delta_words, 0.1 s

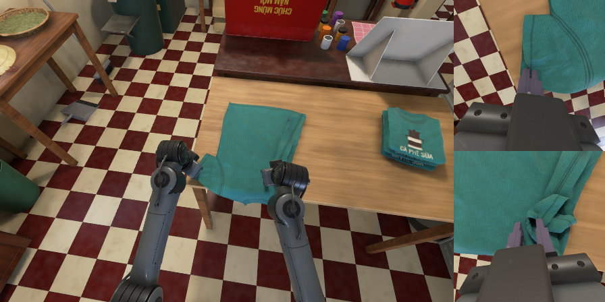R 153 682 334, -5 88 48, 98 -5 19, 24. L -116 707 354, 16 97 21, 80 0 -60, 2. Base. Head 8 58. Camera 1505, 0 85 53, 100 0 0

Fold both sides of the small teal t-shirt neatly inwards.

R up 4 tipaway 0 L right 0 close 2 E499500
